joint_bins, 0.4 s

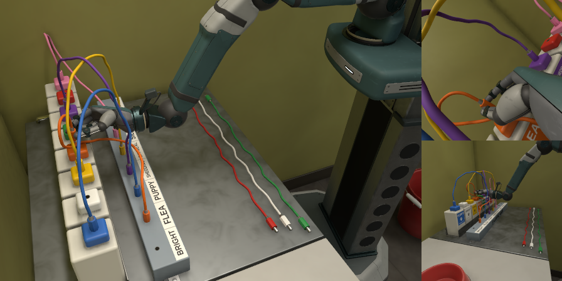R joints -11 75 74 -61 92, 825 176 213, 67 74 4, 74 -67 -1, 2, tips 15 35 123, 19 58 125, 7 45 63. Torso joints 742. Base. Camera 636 862 726, -13 -76 -64, -99 16 1

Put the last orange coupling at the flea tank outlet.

128 128 127 128 128 1 128 128 128 128 128 128 128 128 128 128 128 128 128
